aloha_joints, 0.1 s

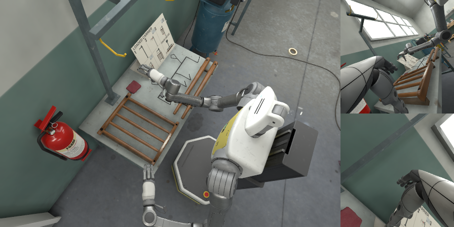R joints 16 11 -22 97 -39 -42 43, 726 -199 214, 69 -19 -70, 72 9 69, 104, tips 9 -10 133, 25 112 135, 7 113 135, -11 113 131. L joints -26 27 19 104 -67 72 91, 353 334 156, 39 -55 -74, -43 61 -67, 104, tips 9 10 133, 25 -112 135, 6 -113 135, -11 -113 131. Torso joints 593. Base. Camera 286 440 1373, 12 -38 -92, -86 -50 9
[-0.449, 0.479, 0.335, 1.820, -1.167, 1.255, 1.587, 1.00, 0.009, 0.010, 0.133, 0.025, -0.112, 0.135, 0.006, -0.113, 0.135, -0.011, -0.113, 0.131, 0.285, 0.193, -0.377, 1.689, -0.689, -0.730, 0.742, 1.00, 0.009, -0.010, 0.133, 0.025, 0.112, 0.135, 0.007, 0.113, 0.135, -0.011, 0.113, 0.131, 0.593, 0.000, 0.000, 0.000]

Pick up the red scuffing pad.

[-0.449, 0.479, 0.335, 1.820, -1.166, 1.255, 1.586, 1.00, 0.009, 0.010, 0.133, 0.025, -0.112, 0.135, 0.006, -0.113, 0.135, -0.011, -0.113, 0.131, 0.313, 0.171, -0.423, 1.656, -0.592, -0.835, 0.853, 1.00, 0.009, -0.010, 0.133, 0.025, 0.112, 0.135, 0.007, 0.113, 0.135, -0.011, 0.113, 0.131, 0.593, 0.000, 0.000, 0.000]
